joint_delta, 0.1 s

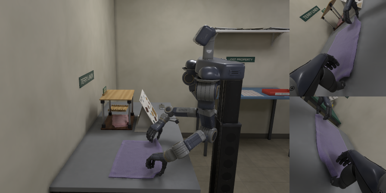R joints 26 -27 -5 112 46 -66 -88, 331 -148 827, 26 6 -96, 62 76 21, 53, tips 15 13 125, 21 81 125, 4 81 125, -13 81 122, -28 83 109. L joints 67 -18 -17 107 44 -92 -104, 330 233 829, 25 -6 -97, -61 76 -21, 52, tips 15 -13 124, 21 -80 125, 4 -80 125, -13 -81 122, -28 -82 109. Torso joints 651. Base. Camera 376 1294 1508, 2 -97 -24, -100 -2 0

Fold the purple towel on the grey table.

R500496504502503499496499t501500499i500500500m500500500r500500500l500500500 L501499505502501495497501t500500500i500500500m500500500r500500500l500500500 B500500500
